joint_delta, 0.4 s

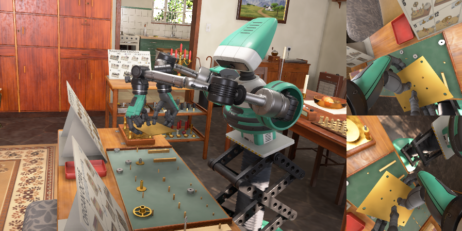R joints 126 34 -98 103 -64 85 56, 493 -45 171, 49 23 -84, -85 -9 -52, 37, tips 15 21 124, 24 73 125, 6 72 125, -10 41 66, -21 40 59. L joints 120 3 -96 58 -84 99 -116, 570 -30 170, -54 3 -84, -82 -24 52, 35, tips 15 -22 124, 24 -72 126, 6 -72 125, -10 -40 67, -21 -39 60. Torso joints 134. Base. Camera 1067 1163 595, -45 -85 -27, -89 45 8

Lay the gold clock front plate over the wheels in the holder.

R500500500500501501500498t500500500i500498500m501499500l499500499 L501501500502500500502499t500500500i500501500m500502499r499500499l500500500 B500500500
